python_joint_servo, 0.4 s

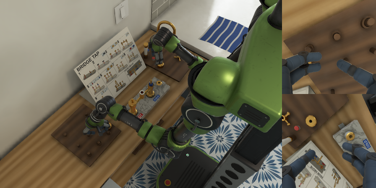R joints -11 8 110 -25 -87 -143, 542 -180 176, -1 1 -100, -85 53 1, 56, tips 0 -37 146, 12 36 147, -12 35 146. L joints 7 5 93 -33 -75 -123, 528 334 59, 0 0 -100, 48 88 0, 28, tips 0 23 129, 12 -22 130, -12 -22 131. Torso joints 780. Base. Camera -10 644 1262, 35 -44 -83, -78 -62 0
right.servo_j([-0.189, 0.132, 1.923, -0.444, -1.512, -2.497])
right.gripper.move(0.056)
right.move_thumb(0.000, -0.037, 0.146)
right.move_index(0.012, 0.036, 0.147)
right.move_middle(-0.012, 0.035, 0.146)
left.servo_j([0.122, 0.087, 1.627, -0.575, -1.305, -2.152])
left.gripper.move(0.028)
left.move_thumb(0.000, 0.023, 0.129)
left.move_index(0.012, -0.022, 0.130)
left.move_middle(-0.012, -0.022, 0.131)
torso.move(0.780)
base.move(0.000, 0.000, 0.000)

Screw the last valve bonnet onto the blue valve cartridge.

right.servo_j([0.023, 0.119, 1.788, -0.332, -1.286, -2.641])
right.move_middle(-0.012, 0.036, 0.146)
left.move_index(0.012, -0.021, 0.130)
